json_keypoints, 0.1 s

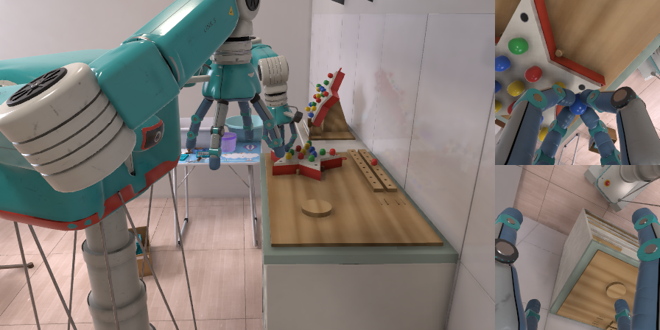R 394 -145 247, 0 0 -100, 1 100 0, 126, tips 0 -73 123, 72 0 123, 0 72 123, -72 0 123. L 348 336 88, 8 10 -99, 11 -99 -9, 12, tips 0 13 121, 12 0 121, 0 -12 121, -13 0 121. Base. Camera 603 -685 436, -31 88 -36, 95 32 -2
{"right": {"points": [393.7, -144.9, 367.0, 393.0, -218.0, 247.0, 394.1, -71.9, 247.0], "thumb": [0.0, -72.6, 123.2], "index": [72.4, 0.0, 123.3], "middle": [0.0, 72.4, 123.3], "ring": [-72.4, 0.0, 123.3]}, "left": {"points": [338.3, 323.7, 207.2, 350.3, 320.5, 86.7, 346.6, 352.2, 89.8], "thumb": [0.0, 13.1, 121.2], "index": [12.4, 0.0, 121.2], "middle": [0.0, -12.4, 121.1], "ring": [-13.1, 0.0, 121.2]}, "base": [0.0, 0.0, 0.000]}

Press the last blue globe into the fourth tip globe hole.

{"right": {"points": [393.9, -144.8, 366.9, 393.2, -217.9, 246.9, 394.4, -71.8, 246.9]}, "left": {"points": [337.8, 323.8, 191.9, 349.0, 326.4, 72.0, 346.7, 346.2, 73.9], "thumb": [0.0, 3.1, 115.9], "index": [-3.7, 0.0, 111.7], "middle": [1.0, 2.5, 112.2], "ring": [-0.1, 0.0, 114.2]}, "base": [0.1, 0.1, 0.000]}
